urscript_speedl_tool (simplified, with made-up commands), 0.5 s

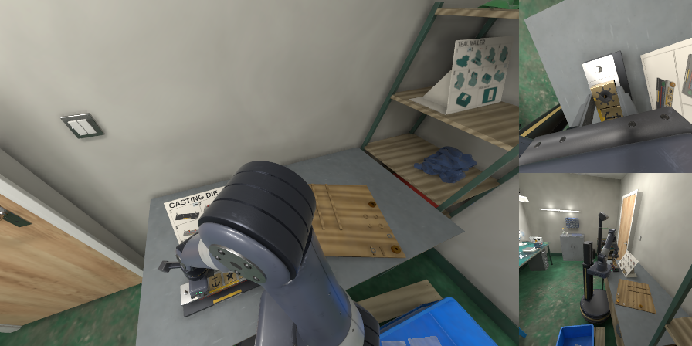R -196 663 141, -15 98 -12, -35 6 94, 42. Base. Head 9 45. Camera 765, 0 71 71, 100 0 0

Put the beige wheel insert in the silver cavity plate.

speedl(in_tool([-0.006, 0.006, 0.007, -0.01, -0.01, 0.00]), a=5)
rq_move(181)
set_base([0.000, 0.000, 0.000])
set_head([0.00, 0.00])
